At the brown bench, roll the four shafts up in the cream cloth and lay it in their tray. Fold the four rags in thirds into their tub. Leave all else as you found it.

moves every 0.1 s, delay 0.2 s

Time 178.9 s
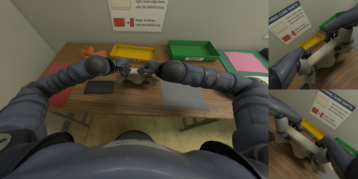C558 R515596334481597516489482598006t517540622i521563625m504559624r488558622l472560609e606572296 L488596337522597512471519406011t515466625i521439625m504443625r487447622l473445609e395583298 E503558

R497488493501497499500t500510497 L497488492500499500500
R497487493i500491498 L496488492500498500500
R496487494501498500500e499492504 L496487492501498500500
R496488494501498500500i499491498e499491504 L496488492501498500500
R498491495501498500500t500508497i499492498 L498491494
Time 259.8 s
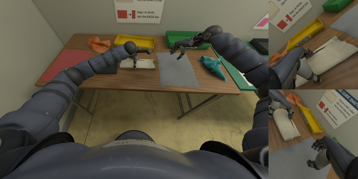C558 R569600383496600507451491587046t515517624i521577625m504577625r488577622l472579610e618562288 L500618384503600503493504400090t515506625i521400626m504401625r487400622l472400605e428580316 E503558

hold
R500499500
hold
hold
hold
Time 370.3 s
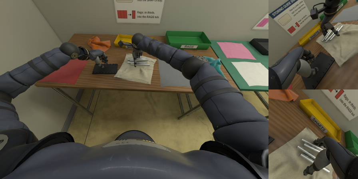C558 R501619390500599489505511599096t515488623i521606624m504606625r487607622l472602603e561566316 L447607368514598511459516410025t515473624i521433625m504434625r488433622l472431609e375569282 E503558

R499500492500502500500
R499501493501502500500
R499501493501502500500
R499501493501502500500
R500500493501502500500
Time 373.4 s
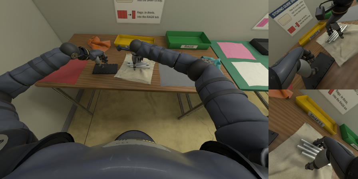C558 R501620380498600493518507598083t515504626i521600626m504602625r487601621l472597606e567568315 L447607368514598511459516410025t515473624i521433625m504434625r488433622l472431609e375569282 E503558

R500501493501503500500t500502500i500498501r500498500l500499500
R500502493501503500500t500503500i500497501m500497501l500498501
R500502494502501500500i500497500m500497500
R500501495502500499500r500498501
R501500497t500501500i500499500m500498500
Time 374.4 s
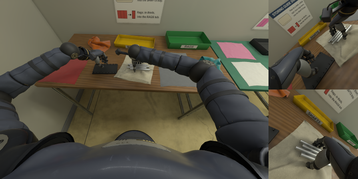C558 R502621376500600498522502597071t515509625i521594626m504597625r488598622l472594607e568569315 L447607368514598511459516410025t515473624i521433625m504434625r488433622l472431609e375569282 E503558

Rt500505499i500496500m500497500l500498501
Rt500507500i500494500m500495500l500497501
Rt500508500i500493500m500494500l500496501
Rt500490500i500498499m500495500r500490499l500499501
Rt500488500i500499499m500495500l500499500
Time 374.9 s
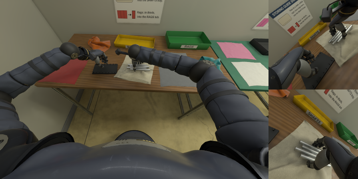C558 R501621376500600498522502597062t515515624i521590626m504593625r488599622l472592608e568569315 L447607368514598511459516410025t515473624i521433625m504434625r488433622l472431609e375569282 E503558

Rt500487499
Rt500495500m500497500
Rt500501500l501499501
hold
hold
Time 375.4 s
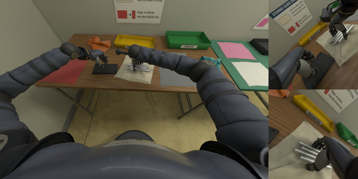C558 R501621376500600498522502597070t515503624i521588625m504588625r488589621l472589609e568569315 L447607368514598511459516410025t515473624i521433625m504434625r488433622l472431609e375569282 E503558

Rl500502500
hold
Rm499500500
Rm500501500
hold
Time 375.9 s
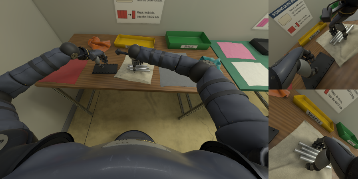C558 R501621376500600498522502597068t515505625i521588625m504587625r488589621l473589609e568569315 L447607368514598511459516410025t515473624i521433625m504434625r488433622l472431609e375569282 E503558

hold
hold
R504500500501497502500t500499500i500501500m500502500l499502499 L505502496499496501500m500499500r500499500
R508500499501494504500t500498500i500502500r500501500l499503499 L510504492497492501500t500501500i500499500l500499500
R510501498501493505500m500502500 L513506491497491501500m500499500
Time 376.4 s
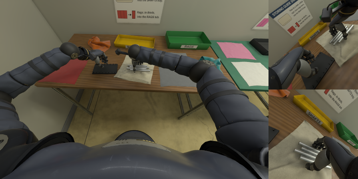C558 R501621376500600498522502597068t515505625i521588625m504588625r488589621l473589609e568569315 L447607368514598511459516410025t515473624i521433625m504434625r488433622l472431609e375569282 E503558

R510501498502493505500t500499500 L513506491497490501500
R509500499502494503500 L518509487496488502500
R508500499501495501500i500499500 L523511483495485502500
R508500499500495500500t500501500m500499500l500501500 L526511481496484502500
R508500500500496500500t500503500i500497500m500497500r500497500l500499500e510495498 L525511482496484502500
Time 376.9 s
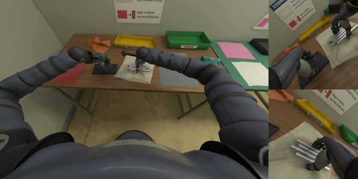C558 R506621376493600501510500600071t515504625i521590625m504590625r488590621l473591609e580570312 L455611362510599506478508403027t515474624i521432625m504433625r488432622l472430609e380574288 E503558

R505500500t500507500i500496500m500498500r500494500l500495501 L522511487497488502500
Rt500502500m500497500r500496500l500496500 L518512492499492501500
Rt500504500i500497500r500494500l500495500 L515512494500494500500
R499500501t501515499i500491500m500494500r500495500l500496500 L514511495500495500500
Rt501526497i500486499m500492499 L509507497499497500500
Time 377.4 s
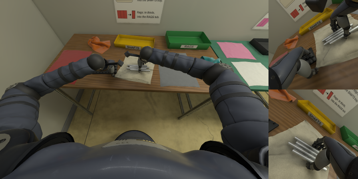C558 R509621375493600501505500600064t515508625i521586625m504587625r488585621l473586609e582569311 L466617354507600504500504400027t515474624i521432625m504433625r488432622l472430609e390581295 E503558

Rt501525496i500486499m500492499l500497500
Rt499498500i500501500m499500500r500502500l500503500 L500500500
R500500500m500501500
Rt499497500
Rm500499500l500502500
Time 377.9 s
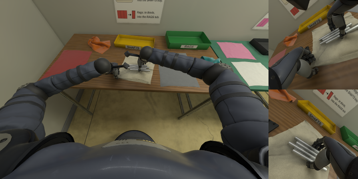C558 R509621376493600501505500600060t515510625i521584625m504585625r487584621l472584609e582569311 L469619353507600503504503400027t515474624i521432625m504433625r488432622l472430609e393583296 E503558

Rm500499500l500501500
Rt500501500
hold
hold
L500504500
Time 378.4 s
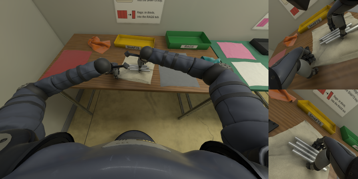C558 R509621376493600501505500600062t515508625i521585625m504585625r487585621l472587609e582569311 L469619353507600503504503400027t515474624i521432625m504433625r488432622l472430609e392583296 E503558

L500508500
L500508500
Rt500502500 L500504500
L500503499
hold
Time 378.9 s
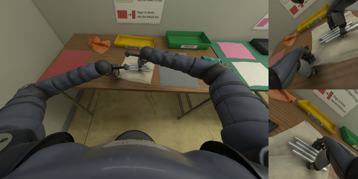C558 R509621376493600501505500600062t515508625i521585625m504585625r487585621l472587609e582569311 L469622354507600503504503400027t515474624i521432625m504433625r488432622l472430609e393584295 E503558

Rm500499500
Lm500499501
Ri500499500
Lt501501501
Rt501502500 L500504500t500498500i500502500m500502500r500502500l500502500
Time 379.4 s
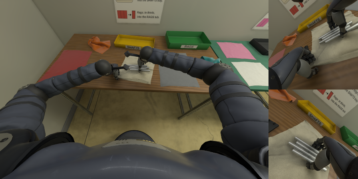C558 R509621376493600501505500600061t515509625i521585625m504585625r487585621l472587609e582569311 L469622354507600504504503400026t515474624i521432625m504433625r488432622l472430609e392584295 E503558

Rm501498500 L500504501t501493499i500504500r500506500l500506500
L500504502500500500500t502484496i500508498m500504499
L500504503501500500500t503474492i499512496m500506498r500504500l500505500
Rt500502499 L500503503t502477491i499512496m500507498r500503500l500503500
R500500500 L500502502501500500500t502481491i499511496m500507498r500503500l500503500
Ri501499500m499499499 L500501502t502486493m500505499r500503500
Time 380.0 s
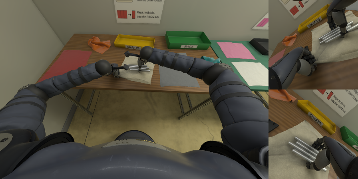C558 R509621376493600501505500600061t515509624i521584625m505584625r487585621l472587609e582569311 L469622355507600504504504400000t516455619i520441623m504440623r488438622l472437609e393584295 E503558

L500501502501500500500t502486494i500512496r500503500l500503500
Rt500502500 L500501502501500500500i500513496m500504500
Ri500499500m500499500 L500501502501500500500t502485493i500514495m500504499r500502500l501503500e500497501
L500501502502500500500t502485493i500515495m500505499r500502500
Rt499502501 L500501502t502484493r500502500l500502500
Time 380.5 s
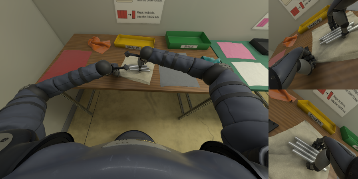C558 R509621376493600501505500600060t515509624i522584625m504584625r487585621l472587609e582569311 L469622356506600506504506400000t516453619i521441624m504443623r488443622l472441609e393584296 E503558

L500501502502500500500i499516495m501505499r500502500l500502500
Ri499499500m500499501 Lt502483492m501505499r500502500l500502500
Li498517494m501506498r500502500l500502500
Rt500503500 Lt503482491i498517493m500506498r500502500l500502500
Lm500507498r500502500l500502500
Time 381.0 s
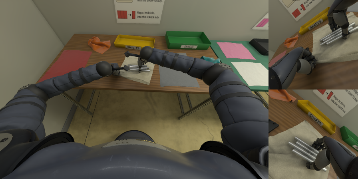C558 R509621376493600501505500600060t515509625i521584625m504584626r487585621l472587609e582569311 L469622357506599509504509401000t516453620i522442625m504445624r488446622l472444609e392584295 E503558

Lt503481491i498518493
Lt503481490r500501500l500501500
Lt503480490r500501500l500501500
Rm500499499 Li500519492m501507497r500501500l500501500
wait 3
L501502499
L501501498
L501500498
Ri501499500 L502500497
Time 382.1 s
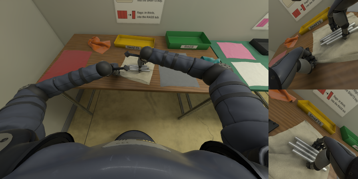C558 R509621376493600501505500600060t515509625i521584625m504584625r487585621l472587609e582569311 L469622357506599510504509401000t517453621i522441626m505445624r488449622l472447609e393584295 E503558

Rt500502500 L503499496m500508497
L503500494500501500500
Rm500499500 L503500494r500501500l500501500
L503500494500501500500t502480489i498520492
L503500494499502500500
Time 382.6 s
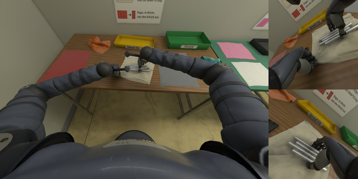C558 R509621376493600500505500600060t515509625i522584625m504584625r487585621l472587609e582569311 L471622354506599509503509400000t517453621i522441626m504445625r488449622l472447609e393585295 E503558

Ri499499501 L503500494
L503500494500501500500
Ri499499500 L504500494500502500500m500508496
Rm500499501 L504500494500502500500
L503500494
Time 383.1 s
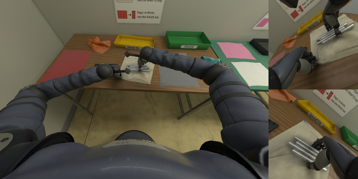C558 R509621376493600501505500600060t515509625i521584626m504584625r487585621l472587609e582569311 L472622351507599509500509400000t517452620i525443626m504446625r488450622l472448609e393585295 E503558

L503500494500501500500
L503500494500502500500
L503500494
Rm500499499 L503500493500501500500t502480489
L504500493500502500500
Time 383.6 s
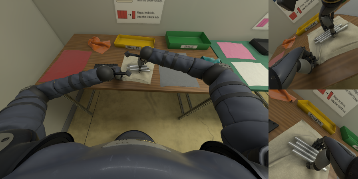C558 R509621376493600500505500600060t515509625i521584626m504584626r487585621l472587609e582569311 L474622348507599509498509400000t517452620i525443626m504446624r488450622l472448609e393586295 E503558

Rt500503499i501499499 L503500494
hold
Ri501499500 L501500499
hold
hold
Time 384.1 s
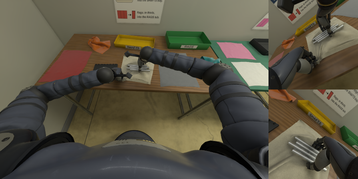C558 R509621376493600500505500600060t515509624i522584625m504584625r487585621l472587609e582569311 L475622345507599509496509400000t517452620i525443626m504447624r488450622l472448609e393586294 E503558

Rt500503501
Rt500496501i499505500m500505500r500506500l500505499
R500499499t500495501i499507500m500506500
R501495499t500495500m500506500l500504499
R503486500501500500500i500502500m500502500
R509482500501501499500t500504500i500495500m500495500r500494500l500495501
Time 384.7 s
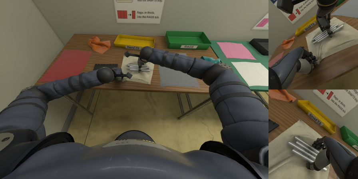C558 R509621375493600500505500600069t515505625i521590625m504589625r487590621l472592608e582569311 L475622345507599508496509400000t517452620i525443626m504447624r488450622l472448609e393586294 E503558

R522488500500503497500m500495500r500494500l500496501
R534495500499506496500t500511500i500489500m500489500r500489500l500490501
R538498501498507496500t500511500i500488500m500488500r500489500l500489500
R536500498498507496500t500510500i500488500m500488500r500488500l500489500
R532504492499508497500t500510500i500488500m500488500r500488500l500490500e519497491
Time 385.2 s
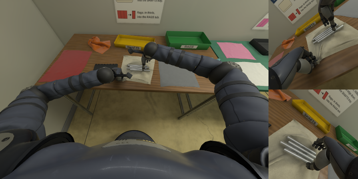C558 R518615376496600501510499599060t515510625i521584625m504584625r487584621l472586609e588566310 L475622346507599509496509400000t517452620i525443626m504447624r488450622l472448609e393586294 E503558

R524507489500508499500t500509500i500488500m500488500r500488500l500489500
R512509493t500510500i500495500m500495500r500495500l500490500
R503510498t500504500i500495500m500495500r500495500l500495500
R500510500t500505500i500497500m500497500l500498500
R499508500t500505498i500496499m500498499
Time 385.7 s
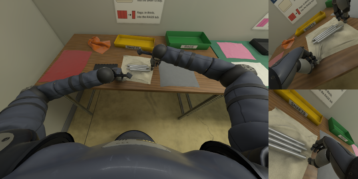C558 R532618373500600500522500598025t515527625i521566625m504566625r487566621l472566610e596567305 L475622346507599509496509400000t517452620i525443626m504447624r488450622l472448609e393586295 E503558

R500504500t500502500i500499500m500499500
Rt500506498i500497499m500498499
Rt501513496i500493498m500496499
Rt500501500i500499500m501500500
R499500500t500495502i500503501m500501501
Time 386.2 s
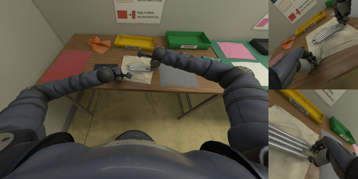C558 R532621373500600500522500598014t515533623i521561625m504562625r487563621l472566610e596568305 L475622346507599509496509400000t517452620i525443626m504447624r488450622l472448609e393586294 E503558

R497500500m500502501
R495501500
R494501500
R494500500
R494499500
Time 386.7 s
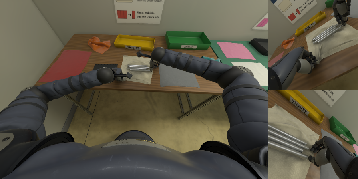C558 R530621373500600500522500598017t515531624i521562625m504563625r487563621l472566610e594568306 L475622346507599508496509400000t517452620i525443626m504447624r488450622l472448609e393586294 E503558

R495499500
R495500500
R495500500
R495500500
R494500500
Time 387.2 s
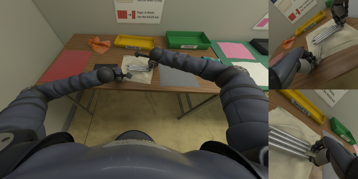C558 R528621373500600500522500598017t515531625i521563625m504563625r487563621l472566610e592569307 L475622345507599508496509400000t517452620i525443626m504447624r488450622l472448609e393586294 E503558

R494500500
R495500500
R495500500
R496500500
hold
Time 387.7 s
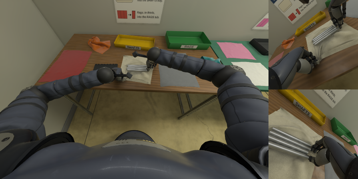C558 R525621373500600500522500598017t515531625i521563625m504563625r487563621l472566610e590569308 L475622345507599508496509400000t517452620i525443626m504447624r488450622l472448609e393586294 E503558

hold
R502498499
R504495499 L499500500500501500500
R504488500 L496500501500504499500
R502483498e504489501 L493499501500507498500
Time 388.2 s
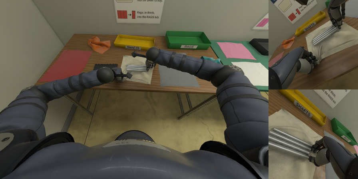C558 R525621373500600500522500598017t515531625i521563625m504563625r487563621l472566610e590569308 L475622345507599508496509400000t517452620i525443626m504447624r488450622l472448609e393586294 E503558

R499488489501498501500 L492499501
R497496479501495501500 L494500501500502499500
R497500475502494502500 L496500501
R497500474502494502500 L496500501
R496501474501493502500 L496500501
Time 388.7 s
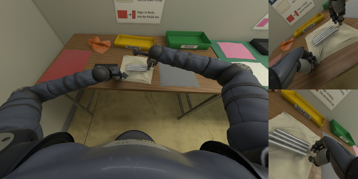C558 R525615367499600501517499598017t515531625i521563625m504563625r487563621l472566610e596567306 L472622346510599508489509401000t517452620i525443626m504447624r488450622l472448609e388584291 E503558

R496501473501493502500 L495500501
R496503472502494502500e513502491 L496500500
R495505470502494503500e511503491 L498500500e498495500
R494505469502494503500e510505491 L499500500
R495505471502495502500 L498500501
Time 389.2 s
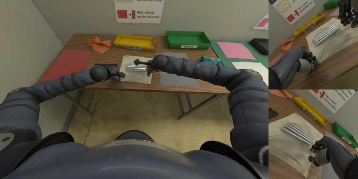C558 R522616353494600505506495600017t515531625i521563625m504563625r487563621l472566610e602568301 L470621347510599508489509401000t517452620i525443626m504447624r488450622l472448609e387583290 E503558

R497503482501497501500
R499501494
hold
hold
hold
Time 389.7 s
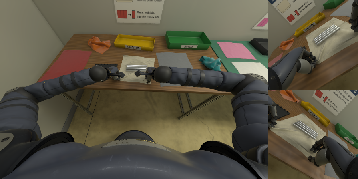C558 R521618343491599507500493600017t515531625i521563625m504563625r487563621l472566610e605570298 L470621347510599508489509401000t517452620i525443626m504447624r488450622l472448609e386582290 E503558

hold
R500505501i500501500m500501500r500501500
R500510502
R500510501
R500505500
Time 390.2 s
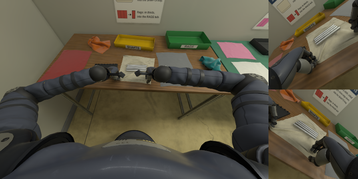C558 R521619344491599507500493600018t515531625i521563625m504563625r487564621l472566610e605571298 L470621347510599508489509401000t517452620i525443626m504447624r488450622l472448609e386582290 E503558

R500503500
R500503500
hold
R500503500 L500500500
hold
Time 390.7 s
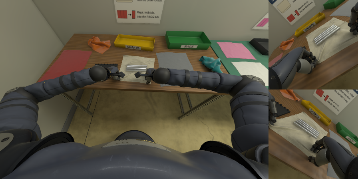C558 R521621344491599507500493600018t515531624i521564625m504564625r487564621l472566610e604572298 L470621347510599508489509401000t517452620i525443626m504447624r488450622l472448609e386582290 E503558

hold
R500503501t500504499i500498500m500499500r500494500l500495500
R500503502501500500500t501513497i500494499m500497499
Rt502523492i500489497m500494498
R500502502502500500500t504530487i499485494m500491497r500498500l501498500
R500501502i499488495r500498500l501498500
R500500502502500500500t503518491i499487495m500495498r500498500l500497500
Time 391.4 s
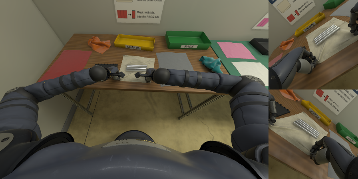C558 R521622345491599508500492600000t516546620i521558624m504558623r487558621l472561610e604573298 L470621347510599508489509401000t517452620i525443626m504447624r488450622l472448609e386582290 E503558

R500500501502500500500i500485494r500498500
R500500501503500500500t503515492i500484494m500495498r500498500l500498500
R500500501503500500500r500498500l500498500
R500500501502500500500
R500500501502500500500t502512494m501495499r500499500
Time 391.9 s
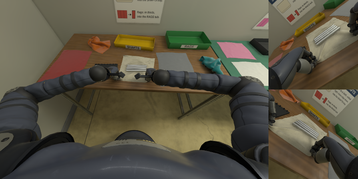C558 R521622346491599512500488599000t516553617i521555624m504555623r487555621l472557610e605573297 L470621347510599508489509401000t517452620i525443626m504447624r488450622l472448609e386582290 E503558

Ri499487495r500499500l500499500
Rt503513494r500499500
Ri498486494m501494498r500499500l500499500
Rt503514493i497485494r500499500l500499500
Rr500499500l500499500
Rm500493497r500499500l500499500
Rt503515492i498483493r500499500
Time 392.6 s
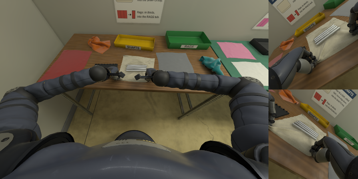C558 R521622346491599514500486599000t516553619i521557625m504555624r487552621l472554610e605574297 L470621347510599508489509401000t517452620i525443626m504447624r488450622l472448609e386582290 E503558

R500500500r500499500l500499500
R502497500 L501498500501500500500
R503493500r500499500 L502496500502500500500
R505492500 L504495501
R506494500m501493497 L506495502
R507496501 L507495502
R507496501 L507495502
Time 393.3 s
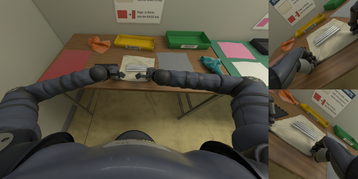C558 R522620346491599514500486599000t515553619i519558625m503555624r487551621l472554610e606572296 L471620347510599510489511401000t517452620i525443626m504447624r488450622l472448609e387582291 E503558

R507495501l501499500e507492497 L506495502
R507495500i500482492 L507495502
R507496500 L507496502
R507496501 L506496502
L504497501
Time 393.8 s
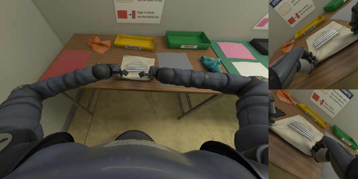C558 R526618346491599514500486599000t515553619i519558625m503555624r487551621l473553610e610570295 L475618348510599510489511401000t517452620i525443626m504447624r488450622l472448609e391583295 E503558

hold
hold
hold
R501494504 L500494505
R501488509 L500488510
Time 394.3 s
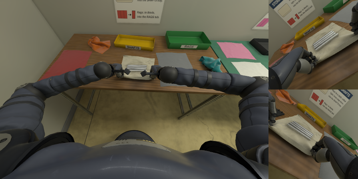C558 R527617347491599514500486599000t515553619i519558625m503555624r487551621l473553610e610569294 L476617349510599510489511401000t517452620i525443626m504447624r488450622l472448609e392583295 E503558

R501485513 L501486513
R501486514 L501487514
R501488515 L501488516
R501490516 L501490516
R501492519 L501492518
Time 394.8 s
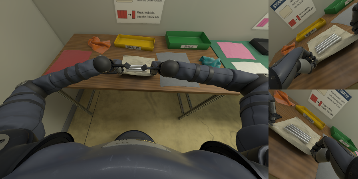C558 R528611352491599514500486599000t515553619i519558625m503555624r487551621l473553610e610566296 L476611355510599509489510401000t517452620i525443626m504447624r488450622l472448609e394580299 E503558

R501494520 L501494520
R501497521e495493506 L501496521
R501499522e494495506 L501499522
R501502522 L501503522
R501505521 L501505522
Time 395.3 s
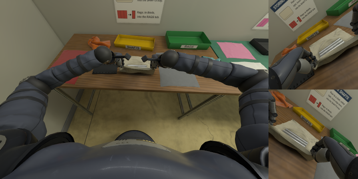C558 R528607363491599514500486599000t515553619i519558625m503555624r487551621l473553610e607563299 L477608365509599509489510401000t517452620i525443626m504447624r488450622l472448609e397578303 E503558

R502508521 L501507522
R501509521 L501508521e508498506
R501509520 L501509519
R501509517 L500509517
R501508513 L500509514
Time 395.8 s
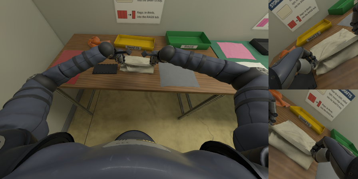C558 R529611374491599514500486599000t515553619i519558625m503555624r487551621l473553610e602565301 L477611377509599509489510401000t517452620i525443626m504447624r488450622l472448609e402578306 E503558

R501507511 L500507511
R501506509 L501505508
R501505507 L501505507
R501504507 L500505507
R500504506 L500505506
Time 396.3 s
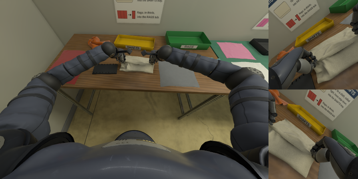C558 R529615381491599514500486599000t515553619i519558625m503555624r487551621l473553610e600567303 L478615383510599509489510401000t517452620i525443626m504447624r488450622l472448609e405579307 E503558

R500503504 L500503504
hold
hold
hold
hold
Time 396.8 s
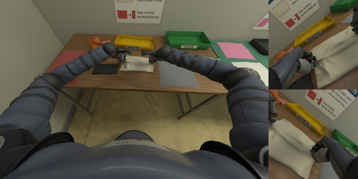C558 R529617383491599514500486599000t515553619i519558625m503555624r487551621l473553610e599568303 L478617386510599509489510401000t517452620i525443626m504447624r488450622l472448609e406580307 E503558

hold
hold
hold
hold
hold
